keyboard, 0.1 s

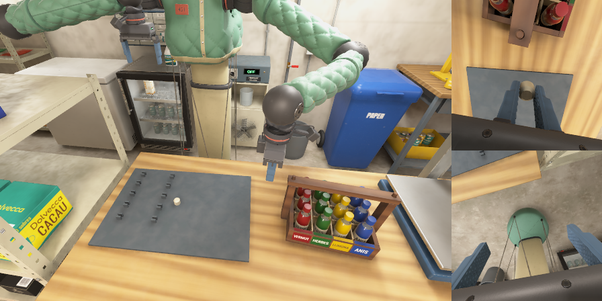R -308 245 856, 0 100 0, -98 0 18, 110. L 122 432 438, -1 100 0, -26 0 -97, 21. Base. Camera 643, 0 62 78, 100 1 0

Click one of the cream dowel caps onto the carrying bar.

L> d19 r4 w2 x21
